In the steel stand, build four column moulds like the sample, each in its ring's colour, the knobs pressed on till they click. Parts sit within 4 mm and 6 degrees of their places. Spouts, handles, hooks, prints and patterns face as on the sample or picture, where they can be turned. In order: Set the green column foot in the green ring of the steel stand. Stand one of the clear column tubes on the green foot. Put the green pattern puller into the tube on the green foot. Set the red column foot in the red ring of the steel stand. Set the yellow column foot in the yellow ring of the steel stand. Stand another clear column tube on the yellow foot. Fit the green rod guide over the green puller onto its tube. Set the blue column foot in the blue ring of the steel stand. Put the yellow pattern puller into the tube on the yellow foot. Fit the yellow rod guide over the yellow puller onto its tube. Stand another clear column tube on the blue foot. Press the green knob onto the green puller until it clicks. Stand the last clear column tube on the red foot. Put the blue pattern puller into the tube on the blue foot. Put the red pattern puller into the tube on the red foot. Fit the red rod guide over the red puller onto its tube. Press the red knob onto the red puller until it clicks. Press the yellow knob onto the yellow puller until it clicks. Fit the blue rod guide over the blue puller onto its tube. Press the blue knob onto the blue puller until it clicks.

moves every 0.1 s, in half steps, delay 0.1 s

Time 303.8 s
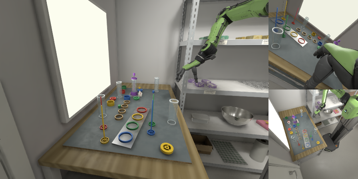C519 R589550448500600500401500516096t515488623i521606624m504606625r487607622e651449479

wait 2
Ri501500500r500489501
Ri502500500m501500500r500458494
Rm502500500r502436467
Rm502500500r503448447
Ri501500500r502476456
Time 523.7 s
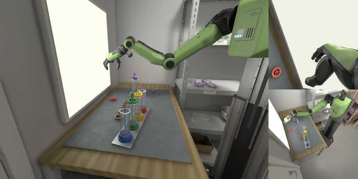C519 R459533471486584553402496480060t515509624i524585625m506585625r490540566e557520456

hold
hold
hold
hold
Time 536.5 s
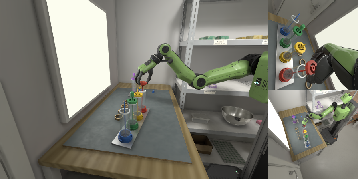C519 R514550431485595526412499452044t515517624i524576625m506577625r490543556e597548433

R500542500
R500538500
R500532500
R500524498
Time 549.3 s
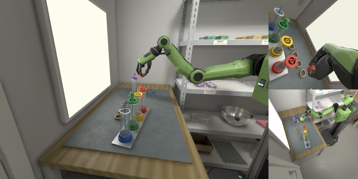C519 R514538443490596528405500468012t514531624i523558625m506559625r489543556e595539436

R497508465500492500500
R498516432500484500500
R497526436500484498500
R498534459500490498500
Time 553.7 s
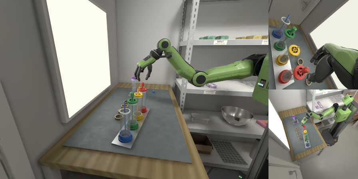C519 R513539431488597523406497465036t515521624i523572626m507572625r490540566e595540430

hold
R500500500
hold
B501500501
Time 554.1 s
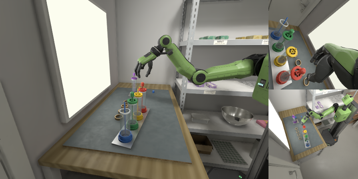C519 R513538431488597523406497465036t515521624i523572626m507572625r490541566e594539430

B510500509
B525500523
R491506496 B539501536
B545502542
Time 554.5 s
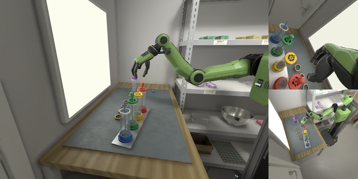C519 R502537420486597522409496459035t515521624i523572626m507572625r490540566e582539425

B544501540
B534501529
B517500516
R507494504 B507500498
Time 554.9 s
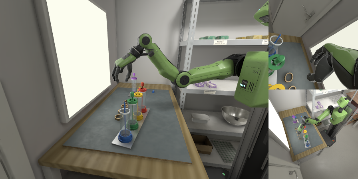C519 R483539404485597521413497450035t515521624i523572626m507572625r490541566e564539416

B510500478
R504498503 B520499461
R493508503 B529499447
B534498440
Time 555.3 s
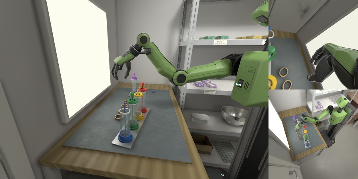C519 R479538423486597522409496460035t515521624i523572626m507572625r490541566e560539427

R500500502 B535498437
B532498443
B525499455
B515499472
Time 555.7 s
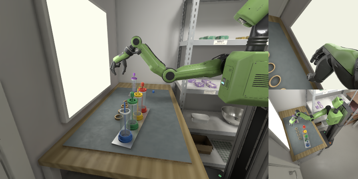C519 R474538456491597524403497476035t515521624i523572626m507572625r490541566e554539445

R501498494
hold
R503496496
hold
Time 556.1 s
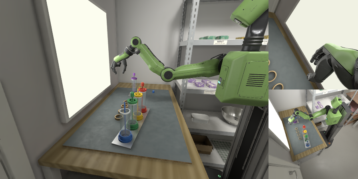C519 R474537458491597524403496478035t515521624i523572626m507572625r490541566e554539447

hold
hold
hold
R503482537501510504500t500502500i500498500m500498500
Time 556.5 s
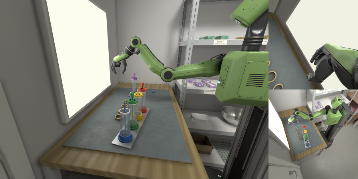C519 R474538458491597524403497477035t515521624i523572626m507572625r490541566e554539447

R505468577500520508500t500503500i500497500
R508484600500524508500t501510499i500494499m500495499r500500498
R508510608501524506500t500503500i500498500m500498500r500499500
R507524608501524506500t500499500i500501500m499500500r500500501
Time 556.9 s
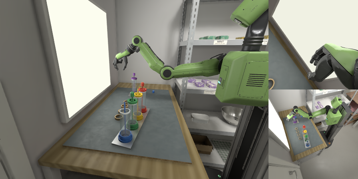C519 R475535478490596526401491494025t515528624i523567625m507568625r490540565e556538457

R508528608501524504500m500502500
R517530608501524504500
R523532605501524504500
R530532602500524502500
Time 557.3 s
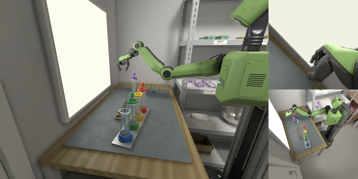C519 R478542501492596528401488512031t515524624i523570626m507570625r490540566e561542468

R539532600500524500500
R548532596500524498500
R554532593501522496500
R559530590499524494500
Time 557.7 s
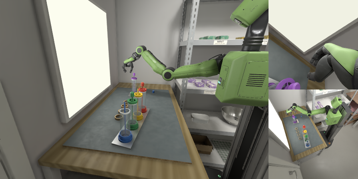C519 R488549522498596529405489530031t515524624i523570626m507570625r490540566e567545479

R565534583497524493500
R566540577500524492500
R565552572500522492500
R556566565500520492500
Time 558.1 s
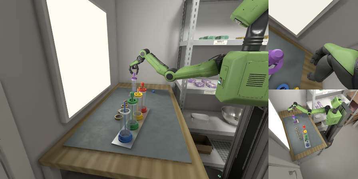C519 R502558540509596527412495546031t515524624i523570626m507570625r490540566e575550487

R550580557498518491500
R536592542497516493500
R527600530499512496500
R517598516500506498500
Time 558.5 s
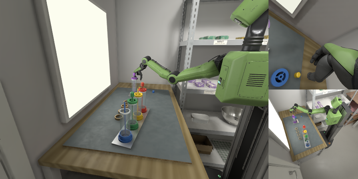C519 R511577549516596524417500557031t515524624i523570626m507570625r490540566e582557491

R509584508
R502550500
R500516498500500500500
hold
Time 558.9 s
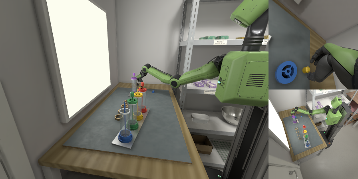C519 R512589550517596524418500557031t515524624i523570626m507570625r490540566e585562490

hold
R500510500t500504500i500495499m500497500
R502522500t500505500i500494499m500496500
R502528498i500495500
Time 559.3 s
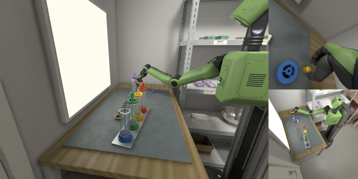C519 R512592550517595524418500557025t515527624i523566625m507568625r490540566e585563490

R500524500t500504500i500497500m500496500
R498514500t500503500i500497500m500496500
Rt500503500i500496500m500496500
Rt500503500i500496500m500496500
